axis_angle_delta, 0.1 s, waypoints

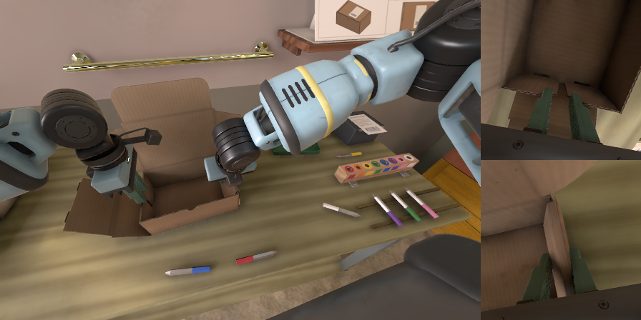R 529 -77 44, 40 3 -91, 3 -100 -2, 25. L 514 136 81, 2 -5 -100, -100 -3 -2, 23. Base. Head -17 46. Camera 223 -24 431, 67 -20 -72, -29 -96 0

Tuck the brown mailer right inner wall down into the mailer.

right position: 0.3 -0.6 -1.6; rotation: -0.47 -0.88 -0.12 1.5; gripper: 1.6
left position: 0.0 0.1 -1.6; rotation: 0.63 0.75 -0.17 1.1; gripper: 2.5
base: 0.0 0.0 0.0
head: -0.1 -0.2
